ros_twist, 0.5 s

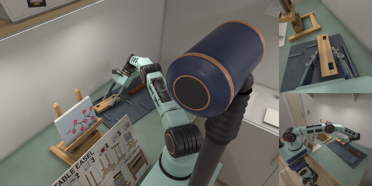R 596 -232 54, 12 71 -69, 99 -16 1, 49. Base. Camera -108 512 1003, 41 -63 -66, -82 -57 4

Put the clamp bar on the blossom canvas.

twist: {linear: {x: 0.004, y: 0.050, z: 0.201}, angular: {x: 0.10, y: -0.13, z: 0.18}}
gripper: {position: 0.040}
cmd_vel: {linear: {x: 0.000, y: 0.000}, angular: {z: 0.000}}
